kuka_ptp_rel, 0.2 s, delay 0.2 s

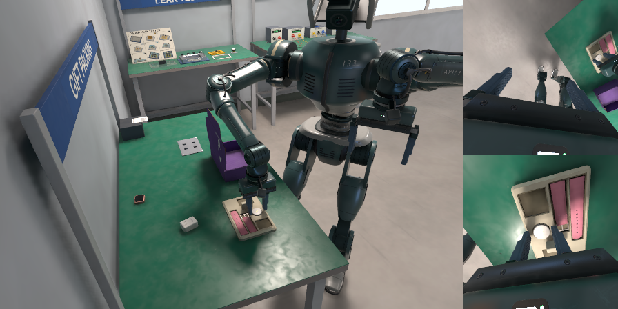R joints 88 19 -113 81 -88 66 11, 496 -84 33, 0 -1 -100, 78 -63 0, 42. L joints 116 48 -98 98 108 -98 50, 456 229 318, 0 0 -100, 0 -100 0, 110. Torso joints 408. Base. Camera 1157 286 718, -70 -49 -53, -54 84 -6

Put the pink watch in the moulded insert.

R: PTP_REL {A1 2.58, A2 4.62, A3 0.59, A4 4.28, A5 0.67, A6 1.62, A7 -0.84}
L: PTP_REL {A1 0.05, A2 -0.10, A3 0.02, A4 0.06, A5 0.03, A6 -0.03, A7 0.15}
